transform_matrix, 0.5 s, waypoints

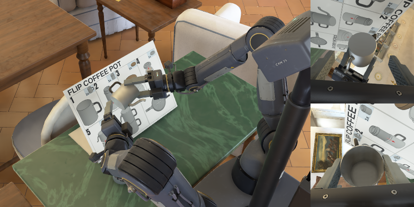R 522 17 239, 66 73 -19, 1 -26 -97, 69. L 457 126 237, 74 -65 -18, 44 26 86, 94. Camera -210 614 1121, 50 -49 -71, -70 -72 1
right matrix: 0.751 0.010 0.660 0.522 -0.635 -0.260 0.727 0.017 0.179 -0.966 -0.189 0.239; gripper: 0.069
left matrix: 0.508 0.440 0.741 0.457 0.716 0.262 -0.647 0.126 -0.478 0.859 -0.182 0.237; gripper: 0.094

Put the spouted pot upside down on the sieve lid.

right matrix: 0.751 0.011 0.660 0.522 -0.636 -0.258 0.727 0.016 0.178 -0.966 -0.187 0.239; gripper: 0.059
left matrix: 0.508 0.441 0.740 0.517 0.710 0.273 -0.649 0.074 -0.488 0.855 -0.174 0.223
